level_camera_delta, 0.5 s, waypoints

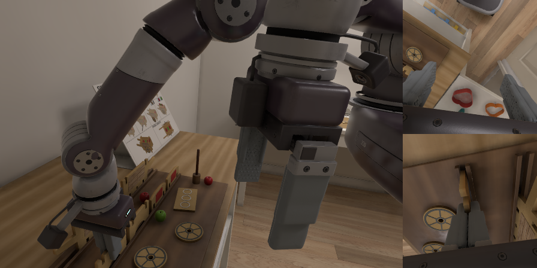R -140 379 409, 5 98 20, -97 0 25, 6. L 73 147 239, -5 100 3, 17 4 -99, 94. Base. Camera 432, 2 33 94, 100 -7 0

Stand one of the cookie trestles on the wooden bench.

R490458513500495500500 L500500500
